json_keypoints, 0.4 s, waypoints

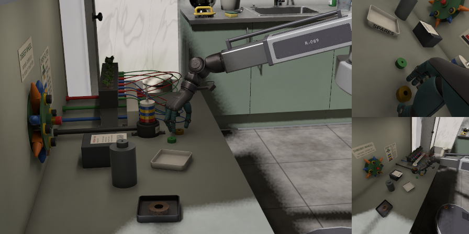R 679 -158 827, 0 0 -100, 85 52 1, 49, tips 15 15 122, 24 79 123, 6 80 123, -9 32 78, -18 33 70. Camera 906 1580 1486, -12 -94 -33, -99 13 -2
{"arm": {"points": [678.7, -158.9, 947.2, 649.7, -176.4, 827.0, 708.8, -140.4, 827.5], "thumb": [15.2, 15.3, 121.9], "index": [23.7, 79.3, 123.0], "middle": [6.2, 79.6, 123.1], "ring": [-9.1, 31.7, 78.5], "little": [-18.3, 32.5, 70.4]}}

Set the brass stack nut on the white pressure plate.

{"arm": {"points": [678.9, -159.2, 935.2, 660.4, -170.3, 815.1, 698.5, -147.2, 815.4], "thumb": [15.3, 27.4, 121.9], "index": [23.7, 65.1, 123.0], "middle": [6.2, 65.0, 123.1], "ring": [-9.5, 31.3, 77.7], "little": [-17.3, 32.1, 70.4]}}
